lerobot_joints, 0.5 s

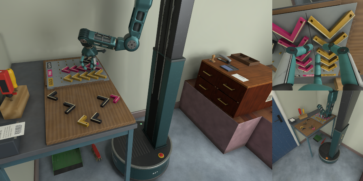R joints 17 5 99 -40 -110 -81, 371 -161 934, 8 -3 -100, 60 80 2, 33, tips 0 -24 153, 22 13 152, -21 12 153. Torso joints 838. Base. Camera 559 945 1487, -37 -75 -55, -91 40 6
{"j1.pos": 16.9, "j2.pos": 5.1, "j3.pos": 99.1, "j4.pos": -40.5, "j5.pos": -109.6, "j6.pos": -80.5, "grip.pos": 22, "thumb_x.pos": 0.0, "thumb_y.pos": -24.3, "thumb_z.pos": 152.8, "index_x.pos": 22.1, "index_y.pos": 12.7, "index_z.pos": 152.5, "middle_x.pos": -21.1, "middle_y.pos": 12.2, "middle_z.pos": 152.7, "t1.pos": 838.4, "forward.pos": 0.0, "left.pos": 0.0, "turn_left.pos": 0.0}

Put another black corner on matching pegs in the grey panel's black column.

{"j1.pos": 3.0, "j2.pos": -12.2, "j3.pos": 118.5, "j4.pos": -9.5, "j5.pos": -114.3, "j6.pos": -14.3, "grip.pos": 22, "thumb_x.pos": 0.0, "thumb_y.pos": -24.3, "thumb_z.pos": 152.8, "index_x.pos": 21.7, "index_y.pos": 13.1, "index_z.pos": 153.2, "middle_x.pos": -21.1, "middle_y.pos": 12.0, "middle_z.pos": 152.7, "t1.pos": 838.4, "forward.pos": 0.1, "left.pos": 0.0, "turn_left.pos": 0.0}
